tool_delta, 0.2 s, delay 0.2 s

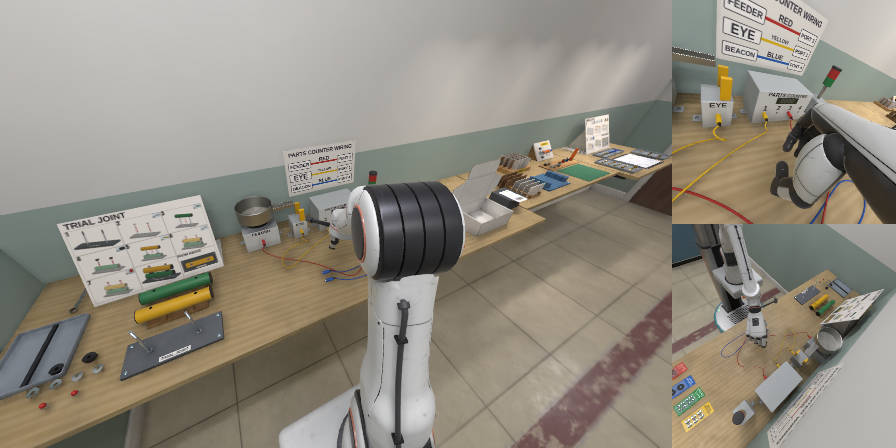R -4 621 707, -20 96 20, 30 -13 94, 9, tips 24 45 155, 25 88 157, 9 62 105, -14 57 94, -30 55 85. Base. Camera 707, 0 60 80, 100 0 0

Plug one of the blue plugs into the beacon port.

R482464494505503476499t500499500i500500500m500500500r500500500l500500500 B500500500
